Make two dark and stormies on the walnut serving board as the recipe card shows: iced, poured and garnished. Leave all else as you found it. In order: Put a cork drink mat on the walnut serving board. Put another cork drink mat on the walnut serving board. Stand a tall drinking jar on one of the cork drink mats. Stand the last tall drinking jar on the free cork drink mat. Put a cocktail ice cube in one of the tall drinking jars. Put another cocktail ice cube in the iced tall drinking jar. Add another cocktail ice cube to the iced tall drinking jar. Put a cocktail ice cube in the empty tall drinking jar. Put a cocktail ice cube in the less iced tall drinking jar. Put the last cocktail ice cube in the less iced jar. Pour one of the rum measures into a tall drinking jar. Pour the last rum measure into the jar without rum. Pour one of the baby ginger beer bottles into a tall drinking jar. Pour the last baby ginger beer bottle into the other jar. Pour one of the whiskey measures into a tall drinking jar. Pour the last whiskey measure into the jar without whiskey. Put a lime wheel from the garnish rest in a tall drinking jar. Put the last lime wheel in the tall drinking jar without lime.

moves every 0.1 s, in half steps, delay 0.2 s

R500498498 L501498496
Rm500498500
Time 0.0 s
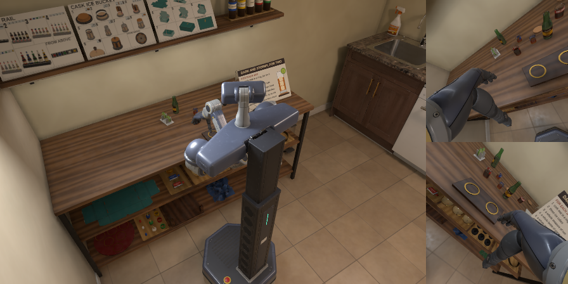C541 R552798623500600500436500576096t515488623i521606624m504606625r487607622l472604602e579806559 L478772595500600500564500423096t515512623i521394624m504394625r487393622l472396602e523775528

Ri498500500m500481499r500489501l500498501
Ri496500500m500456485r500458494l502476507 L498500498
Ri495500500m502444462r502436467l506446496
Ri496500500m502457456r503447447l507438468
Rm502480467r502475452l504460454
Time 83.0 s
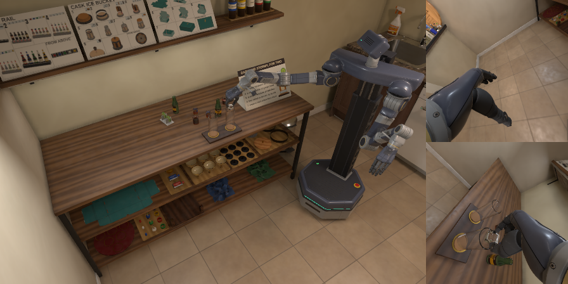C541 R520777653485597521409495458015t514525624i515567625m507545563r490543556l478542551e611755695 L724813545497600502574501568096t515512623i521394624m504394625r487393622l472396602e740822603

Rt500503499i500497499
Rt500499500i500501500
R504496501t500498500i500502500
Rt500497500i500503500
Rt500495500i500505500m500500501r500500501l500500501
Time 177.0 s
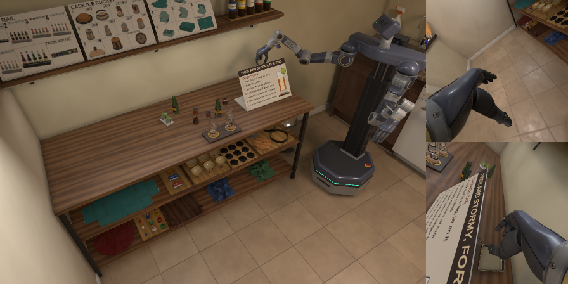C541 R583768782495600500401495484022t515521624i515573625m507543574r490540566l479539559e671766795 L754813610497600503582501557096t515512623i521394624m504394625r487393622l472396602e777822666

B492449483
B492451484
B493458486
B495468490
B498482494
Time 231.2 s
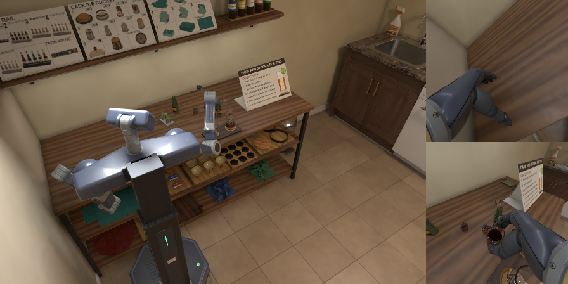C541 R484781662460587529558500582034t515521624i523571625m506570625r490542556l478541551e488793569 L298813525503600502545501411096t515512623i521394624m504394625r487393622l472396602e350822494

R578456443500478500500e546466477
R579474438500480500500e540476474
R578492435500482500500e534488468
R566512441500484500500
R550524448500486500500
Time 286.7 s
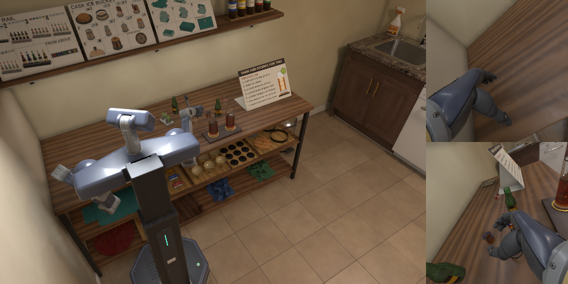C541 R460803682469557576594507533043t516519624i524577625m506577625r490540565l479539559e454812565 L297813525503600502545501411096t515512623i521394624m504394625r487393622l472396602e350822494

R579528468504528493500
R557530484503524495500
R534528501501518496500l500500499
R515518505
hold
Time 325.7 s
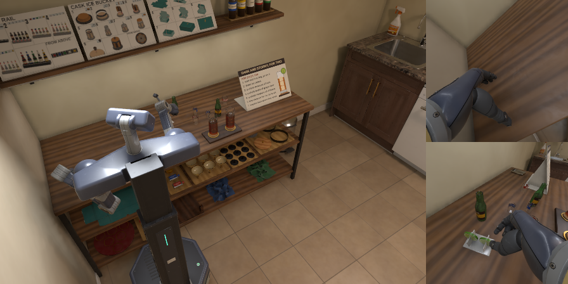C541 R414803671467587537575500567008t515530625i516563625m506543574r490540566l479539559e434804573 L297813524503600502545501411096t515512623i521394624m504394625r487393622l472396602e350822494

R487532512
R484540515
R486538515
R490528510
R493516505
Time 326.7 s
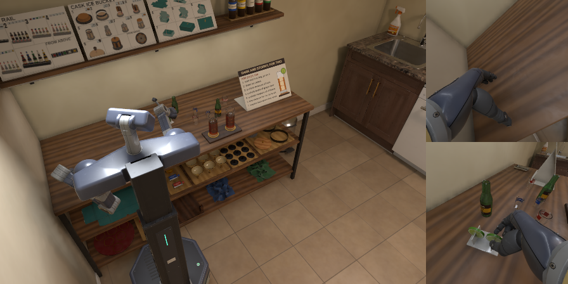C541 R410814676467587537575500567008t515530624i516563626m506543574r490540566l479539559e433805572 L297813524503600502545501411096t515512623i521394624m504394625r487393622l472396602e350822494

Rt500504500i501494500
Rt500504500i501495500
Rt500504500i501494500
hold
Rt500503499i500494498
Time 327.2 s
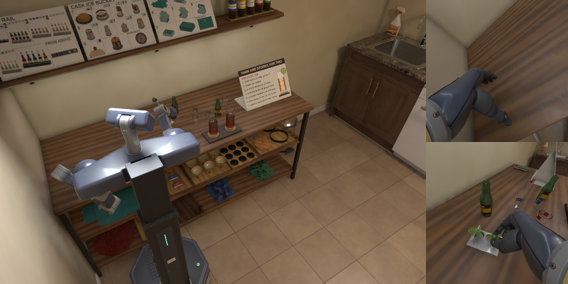C541 R410814676467587537575500567000t515536625i516556626m506543574r490540566l479539559e433805572 L297813524503600502545501411096t515512623i521394624m504394625r487393622l472396602e350822494

Rt500508497i501491496m500500497r500501498l500500498
Rt501512496i502488495r500500497
Rt501512496i502490496m500500497l501500497
Rt501512496i502488496m500500497r500500497
Rm500500497r500500497l501501498
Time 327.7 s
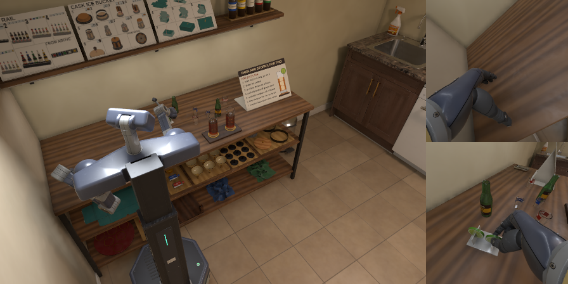C541 R410814676467587537575500567000t515537624i516553625m506544572r490540564l479539558e433805572 L297813524503600502545501411096t515512623i521394624m504394625r487393622l472396602e350822494

Rm500500497l501500498
Rt502511496m500500497r500500497l500500498
R500494498
R500478498m500500497r500501497l500500498
R502460498
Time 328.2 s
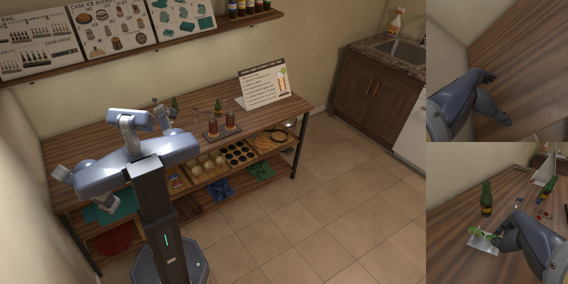C541 R410814676467587537575500566000t515538624i516553626m506544567r490540560l479540554e433805572 L297813524503600502545501411096t515512623i521394624m504394625r487393622l472396602e350822494

R502442498m500500497l500501498
R509434498500502500500m500501498r499501498
R536440496500504500500
R569454493500504500500
R590466491t502512496m500501499r500502499l500501499
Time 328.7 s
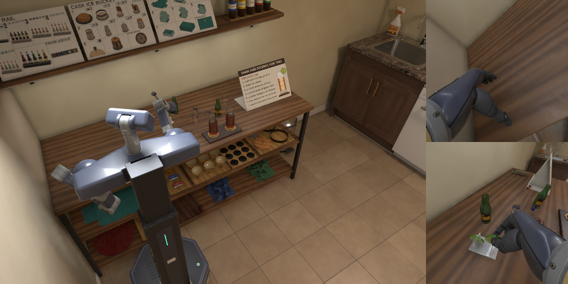C541 R411801676467587538575500566000t515538624i516553626m506544564r490541557l479540552e432800576 L297813524503600502545501411096t515512623i521394624m504394625r487393622l472396602e350822494

R599474489500502500500
R603478488e544504504
R601478487500502500500
R601478487500504500500
R599476487500506500500
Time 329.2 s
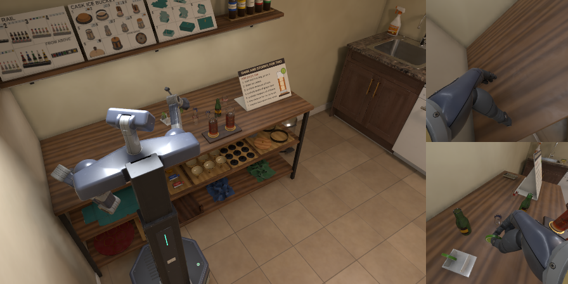C541 R437793673468587539577500564000t515538624i516553626m506545563r490543556l478541551e441801578 L297813524503600502545501411096t515512623i521394624m504394625r487393622l472396602e350822494

R600474485500508500500
R600472485500508500500
R598468485500510500500
R596464482500514500500
R594464482500516500500
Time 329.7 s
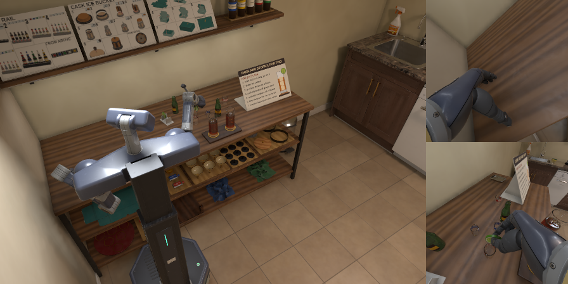C541 R464786670470587540581500559000t515538624i516553626m506545563r490543556l478541551e450799579 L297813524503600502545501411096t515512623i521394624m504394625r487393622l472396602e350822494

R594462482500518500500
R592460481500520498500
R591458479500522498500
R591458479500524500500
R591458479500526500500e541464511
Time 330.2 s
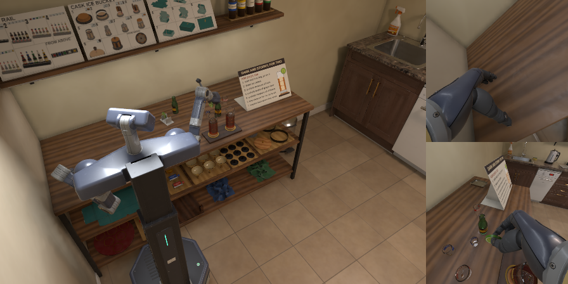C541 R490776666478587545589500545000t515538624i516553626m506545563r490543556l478541551e459793583 L298813525503600502545501411096t515512623i521394624m504394625r487393622l472396602e350822494

R591462477500526500500
R585470476500524498500
R565490482500520498500
R541508489500516500500
R518510494500510500500
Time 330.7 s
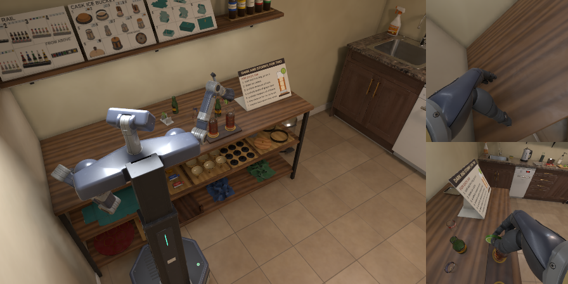C541 R515767660488587548597500523000t515538624i516553626m506545563r490543556l478541551e470784586 L298813525503600502545501411096t515512623i521394624m504394625r487393622l472396602e350822494

hold
hold
hold
hold
hold
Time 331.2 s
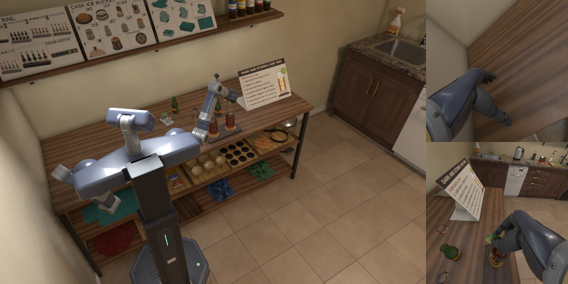C541 R519769660491587549598500517000t515538624i516553626m506545563r490543556l478541551e471784585 L297813525503600502545501411096t515512623i521394624m504394625r487393622l472396602e350822494

hold
R497498495
hold
hold
hold
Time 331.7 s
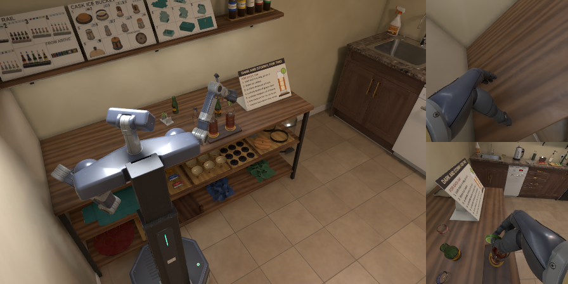C541 R518769659491587549598500518000t515538624i516553626m506545563r490543556l478541551e471784585 L298813525503600502545501411096t515512623i521394624m504394625r487393622l472396602e350822494

R498510498
R498522498
R498524498
R498518498
R498516498
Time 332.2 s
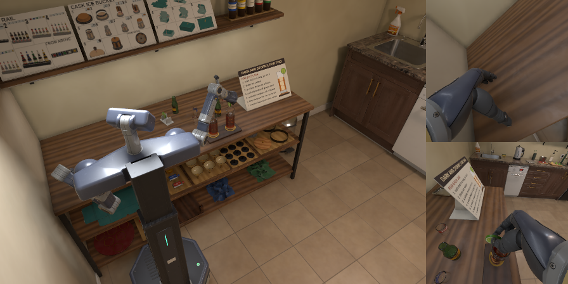C541 R518772660491587549598500518000t515538624i516553626m506545563r490543556l478541551e470786584 L298813525503600502545501411096t515512623i521394624m504394625r487393622l472396602e350822494

R499516496
R499516496
R498516498
R498516498
R498514498t502509498i502491497
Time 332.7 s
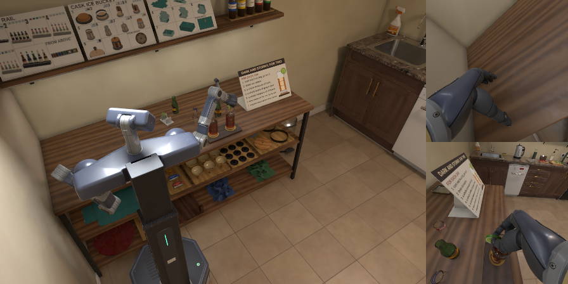C541 R518778659491587549598500518000t515538624i516553626m506545563r490543556l478541551e469790582 L298813525503600502545501411096t515512623i521394624m504394625r487393622l472396602e350822494

Rt501503499i501497499
Rt500499500i500501500
Rt500498500i499502500
Rt500497500i499503500
Rt500496500i499504500
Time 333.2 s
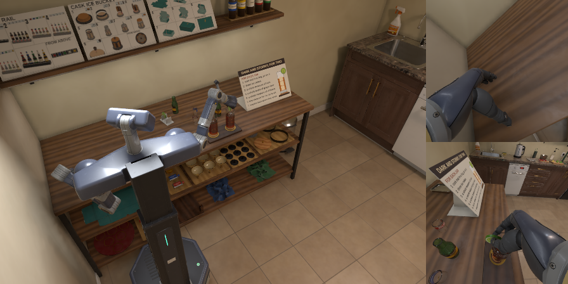C541 R518780660491587549598500518000t515536624i517555626m506545563r490543556l478541551e469792581 L298813525503600502545501411096t515512623i521394624m504394625r487393622l472396602e350822494

Rt500493500i499509500m500498504r500498504l500500503
Rt500496500i499507500m500499504r500499504l500499503
Rm500500506r500498507l501498506
Rm500500503r500500504l500499504
Rm500498505r500500504l500500503
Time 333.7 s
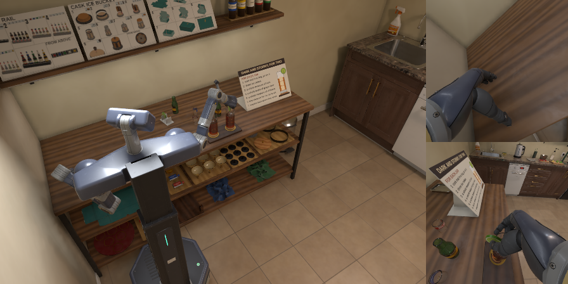C541 R518780660491587549598500518008t515530624i515563626m506544566r490542559l478541554e469792581 L298813525503600502545501411096t515512623i521394624m504394625r487393622l472396602e350822494

Rm500498504r500500502l500500502
Rm500500505r500500502
Rm500500502
Rm500501502r500499501l501500501
R499496494r500499501
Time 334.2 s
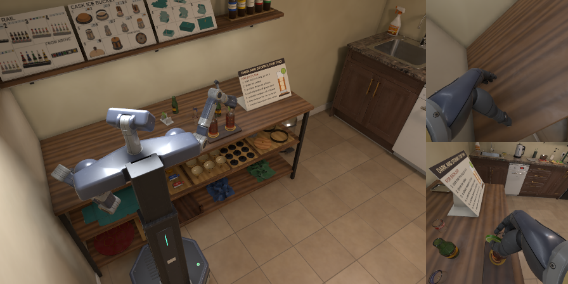C541 R518780660491587549598500518008t515530624i515564626m506543573r490541564l478540558e469792581 L298813525503600502545501411096t515512623i521394624m504394625r487393622l472396602e350822494

R501482488
R503466478r500500501l500499501
R505448468
R501444466
R480460477504496499500
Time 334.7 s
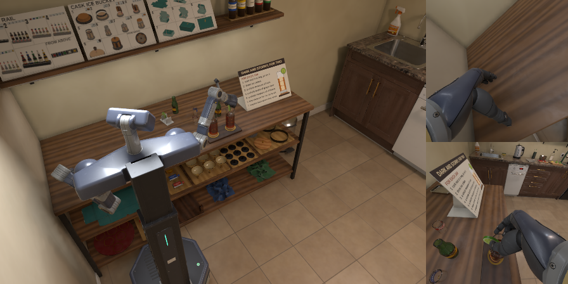C541 R519776657491587549598500518008t515530624i515564626m506543574r490540566l479539559e469790582 L298813525503600502545501411096t515512623i521394624m504394625r487393622l472396602e350822494

R453486492507494495500
R427510507506494493500
R411526515506496493500
R404532518506498491500e458544478
R406532518506498491500
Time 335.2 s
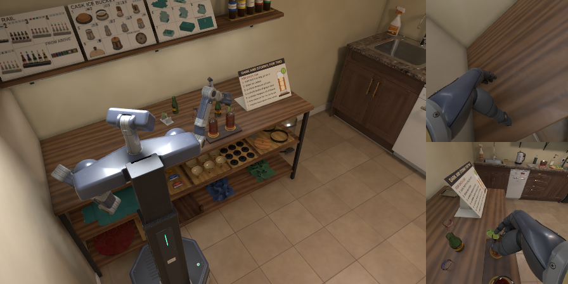C541 R507771655493585552598495521008t515530624i515564626m506543574r490540566l479539560e466792582 L298813524503600502545501411096t515512623i521394624m504394625r487393622l472396602e350822494

R405530520506496493500
R404528520505494495500
R404526518505492495500
R404524518505492497500
R404524516504490499500
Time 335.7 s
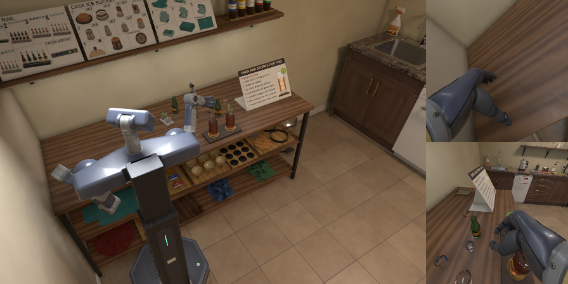C541 R481780661497582557596487524008t515530624i515564626m506543574r490540566l479539560e454802577 L297813525503600502545501411096t515512623i521394624m504394625r487393622l472396602e350822494

R404524516504488501500
R406522516503486503500
R406522516503482507500
R407522514504480509500
R407522514504480509500
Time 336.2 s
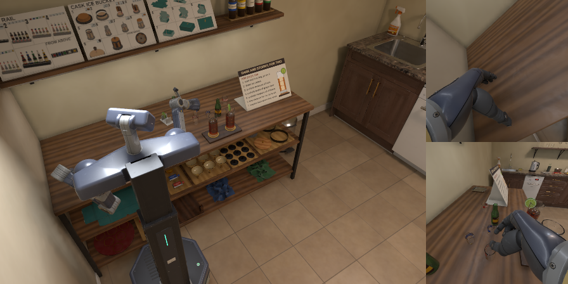C541 R455786666490580559593487534008t515530624i515564626m506543574r490540566l479539560e445806573 L297813524503600502545501411096t515512623i521394624m504394625r487393622l472396602e350822494

R406522516504478511500e485504495
R408524517503478513500e489502495
R410528517503478513500
R410532519503478513500
R415536522504478511500
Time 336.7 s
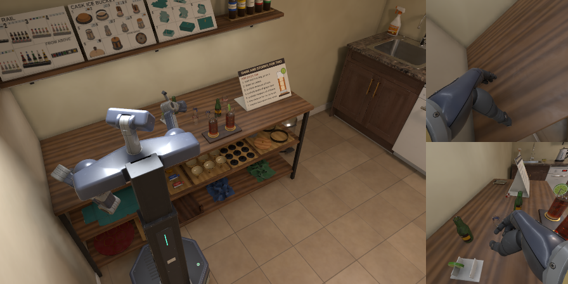C541 R428793671471576557586494552008t515530624i515564626m506543574r490540566l479539560e440807571 L297813524503600502545501411096t515512623i521394624m504394625r487393622l472396602e350822494

R423540526504480511500
R442538524504484509500
R465530521505490505500
R483516511
R495504503
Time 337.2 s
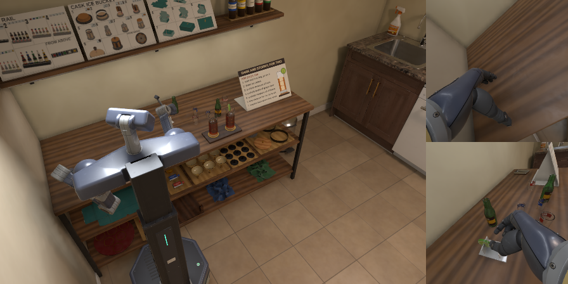C541 R407803678454571553575500566008t515530624i515564626m506543574r490540566l479539560e436807570 L297813524503600502545501411096t515512623i521394624m504394625r487393622l472396602e350822494

hold
hold
hold
hold
R502498498
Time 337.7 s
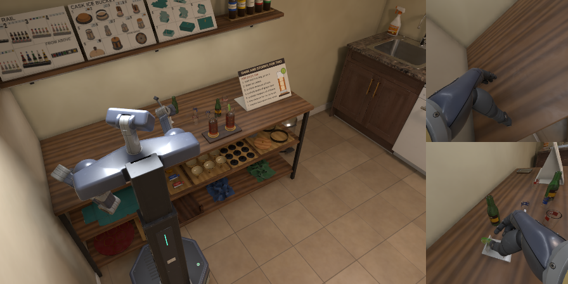C541 R406805679453571553575500566008t515530624i515564626m506543574r490540566l479539560e436807570 L297813524503600502545501411096t515512623i521394624m504394625r487393622l472396602e350822494

R504498499500498500500
hold
hold
hold
R492510507
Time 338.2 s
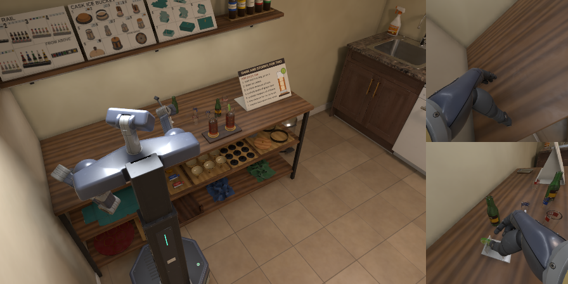C541 R406805679453571553574500567008t515530624i515564626m506543574r490540566l479539560e436807570 L297813524503600502545501411096t515512623i521394624m504394625r487393622l472396602e350822494

R484522515
R479530520
R479532522
R482526518
R487516512
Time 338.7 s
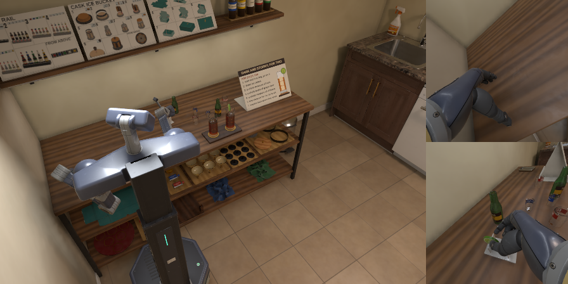C541 R403810683453571553574500567008t515530624i515564626m506543574r490540566l479539560e435806571 L297813524503600502545501411096t515512623i521394624m504394625r487393622l472396602e350822494

R495508505
hold
hold
Rt500504500i501494500
R500498498t500505500i501493500
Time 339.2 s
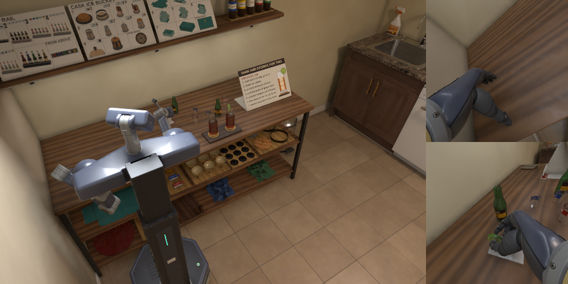C541 R401814686453571553574500567008t515530624i515564626m506543574r490540566l479539560e434805572 L297813524503600502545501411096t515512623i521394624m504394625r487393622l472396602e350822494

Rt500505500i501492499
Rt500505500i501492499
Rt500504500i501494500
Rt500505500i501495500
Rt500503499i500497499
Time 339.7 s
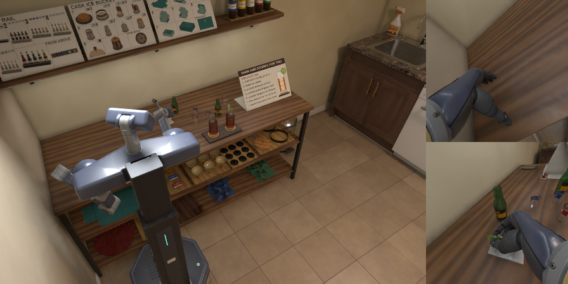C541 R401814686453571553574500567000t515536625i516555626m506543574r490540566l479539560e434805572 L297813524503600502545501411096t515512623i521394624m504394625r487393622l472396602e350822494

Rt500507497i501493496m500500498r500500498l500501498
Rt501511496i502489495m500500497r500500497l501500497
Rm500500497
Rt502513496i502489496m500500497r500500497l501501497
Rt501512496m500500497r500500497l501500497
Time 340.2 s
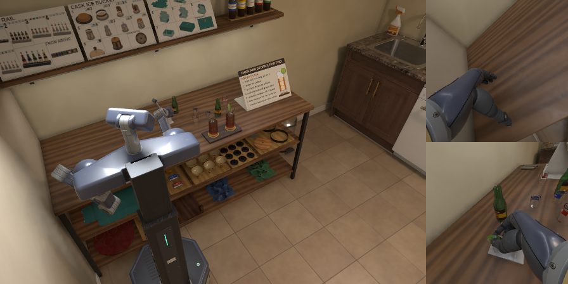C541 R401814686453571553574500567000t515537624i517553625m506544572r490540564l479539558e434805572 L297813524503600502545501411096t515512623i521394624m504394625r487393622l472396602e350822494

Ri501488496m500500497
Rm500500497r500500497l500500498
hold
R500494498m500500497r500501497l500500498
R500478498
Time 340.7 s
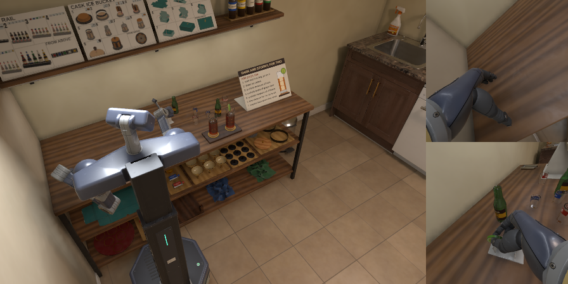C541 R401814686453571553574500567000t515538624i516553626m507544567r490540560l479539554e434805572 L297813524503600502545501411096t515512623i521394624m504394625r487393622l472396602e350822494

R500458498t502511496m500500497l500501498
R503440497500502500500m500501498r499501498
R508432493500504500500
R531432482500510500500
R556442467500516500500m500501499r500502499l500501499
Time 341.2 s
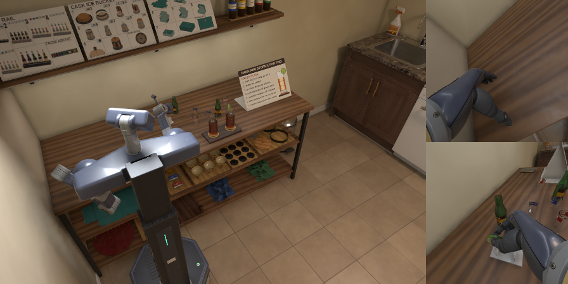C541 R401804686453571553575500566000t515538624i516553626m507544564r490541557l479541552e433803574 L297813524503600502545501411096t515512623i521394624m504394625r487393622l472396602e350822494

R575454459500518500500e522512495
R586466455498518500500
R592476455498520500500
R593482457500520500500
R595484459500520500500
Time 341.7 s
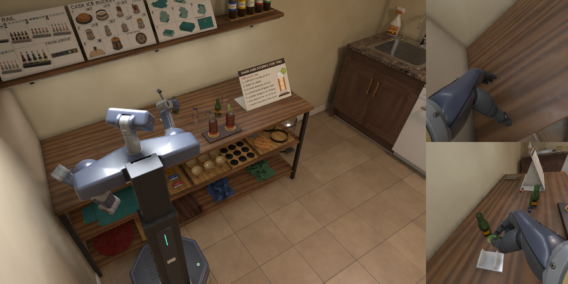C541 R419791677462571559584500554000t515537624i516553626m507545563r490543556l478542551e436804574 L297813524503600502545501411096t515512623i521394624m504394625r487393622l472396602e350822494

R597484460500520500500
R595482459500518500500
R594480461500516500500
R593476461500514500500
R591472460500514500500
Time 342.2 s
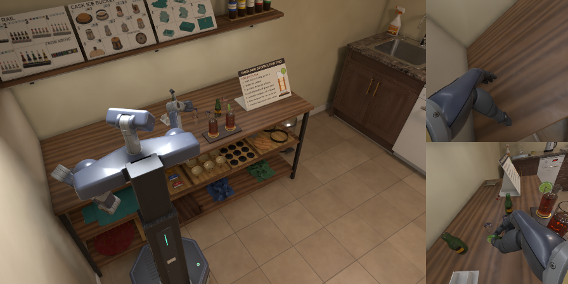C541 R445786666473570566592500538000t515537624i516553626m507545563r490543556l478542551e442808569 L297813524503600502545501411096t515512623i521394624m504394625r487393622l472396602e350822494

R589468458498514500500
R587464458498512500500e530492511
R586460455500510500500
R582456452500508500500
R578454452500508500500
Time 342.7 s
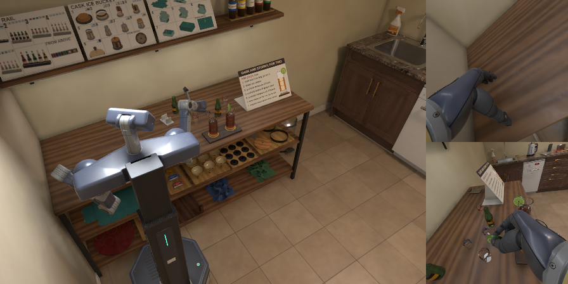C541 R470778655481571568596500527000t515538624i516553626m507545563r490543556l478542551e449808570 L297813524503600502545501411096t515512623i521394624m504394625r487393622l472396602e350822494

R570458452500510500500
R554474459500510500500
R538492467500508498500t503511497
R520500482500506498500
hold
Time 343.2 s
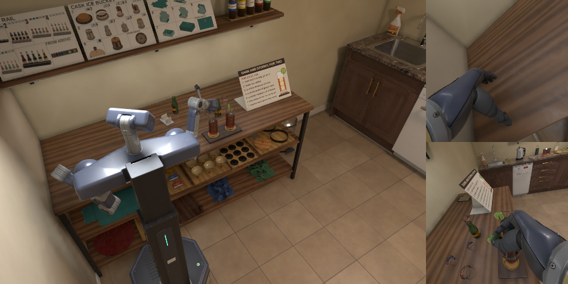C541 R488769644486571569598501519000t515538624i516553626m507545563r490543556l478542551e456804574 L297813524503600502545501411096t515512623i521394624m504394625r487393622l472396602e350822494

hold
R498498498
hold
hold
hold
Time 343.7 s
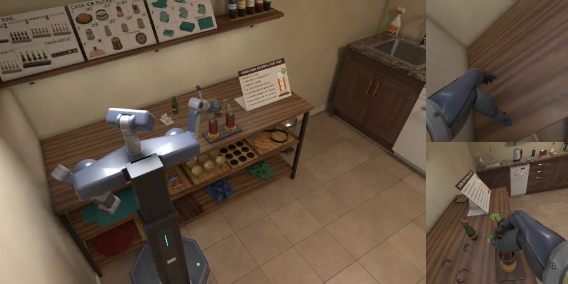C541 R490769642488571570599500517000t515537624i516553626m507545563r490543556l478542551e456805573 L297813525503600502545501411096t515512623i521394624m504394625r487393622l472396602e350822494

R499498496
hold
R498498498
hold
hold
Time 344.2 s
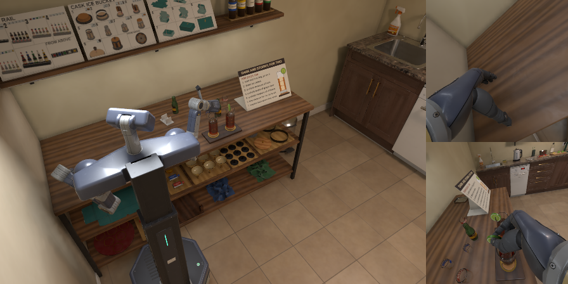C541 R490769642488571570599500517000t515537624i516553626m507545563r490543556l478542551e456805573 L297813524503600502545501411096t515512623i521394624m504394625r487393622l472396602e350822494

R498510498
R498522498
R498524498
R498518498
R500518498
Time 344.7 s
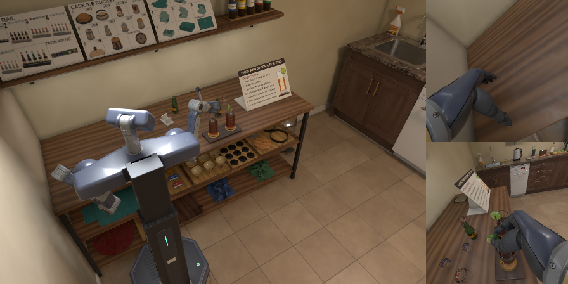C541 R489773642488571570599500517000t515537624i516553626m507545563r490543556l478542551e456807571 L297813524503600502545501411096t515512623i521394624m504394625r487393622l472396602e350822494

R500518498
R500518498
R498516498
R498516498
R500514498t501508497i501491496
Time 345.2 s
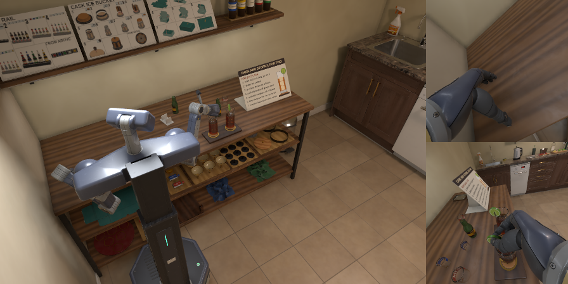C541 R489778642488571570599500517000t516537624i516553626m507545563r490543556l478542551e454810567 L297813524503600502545501411096t515512623i521394624m504394625r487393622l472396602e350822494

R501508496t500503499i500497499
Rt500499500i500501500
Rt500498500i500502500
Rt500497500i499503500
Rt500496500i499504500
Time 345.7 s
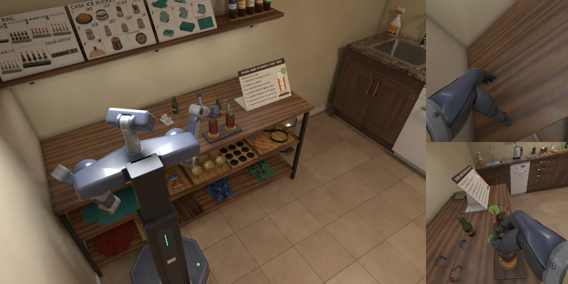C541 R489780642488571570599500517000t515536624i516554626m507545563r490543556l478542551e454812565 L297813524503600502545501411096t515512623i521394624m504394625r487393622l472396602e350822494

Rt500493500i499509500m500498504r500498504l500499504
Rt500496500i499507500m500499504r500499503l500499503
Rm500500506r500498507l501498506
Rm500500503r500499504l500499503
Rt500501500m500498505r500500504
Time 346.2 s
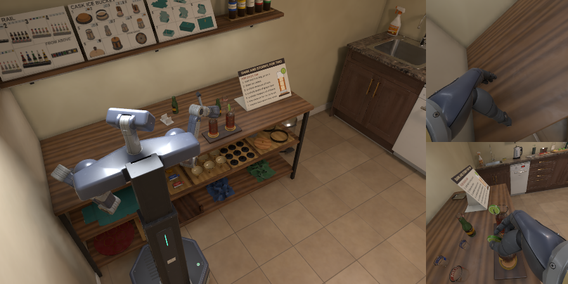C541 R489780642488571570599500517009t515529624i515562626m507544566r490542559l478541553e454812565 L297813524503600502545501411096t515512623i521394624m504394625r487393622l472396602e350822494

Rm500498504r500500502l500500502
Rm499500505r500500502
Rm500500502r500500502
Rm500501502r500500502l501500502
R501498496r500499501
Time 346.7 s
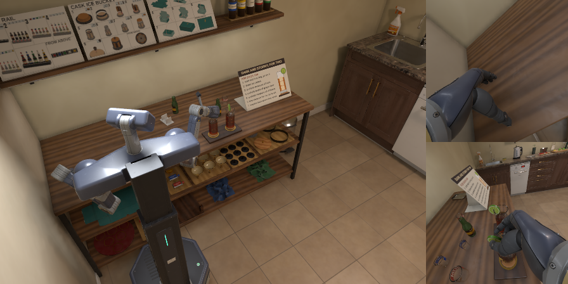C541 R489780642488571570599500517008t515530624i515563626m506543573r490541564l478539558e454812565 L297813524503600502545501411096t515512623i521394624m504394625r487393622l472396602e350822494

R501488488r500499501
R503476476
R506464464e515488516
R511460459t500496500i500503500
R520466476504500501500t500488500i500512500
